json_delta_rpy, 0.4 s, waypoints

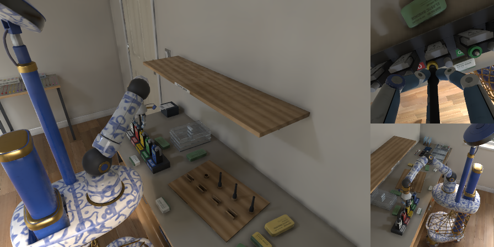R 391 394 184, -2 0 -100, -78 -62 2, 13, tips 0 -12 147, 13 8 146, -14 9 146. Base. Camera -4 -787 915, 44 73 -51, 85 -53 -2

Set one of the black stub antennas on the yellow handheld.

{"arm": {"position": {"x": 1.1, "y": 0.8, "z": -9.6}, "rotation": {"roll": 0.0, "pitch": 0.5, "yaw": 0.0}, "grip": 0.00, "thumb": {"thumb_x": 0.0, "thumb_y": 12.9, "thumb_z": -6.3}, "index": {"index_x": -15.2, "index_y": -9.1, "index_z": -9.1}, "middle": {"middle_x": 16.0, "middle_y": -10.1, "middle_z": -9.6}}, "base": {"forward": -0.1, "left": -0.1, "turn_left": 0.0}}
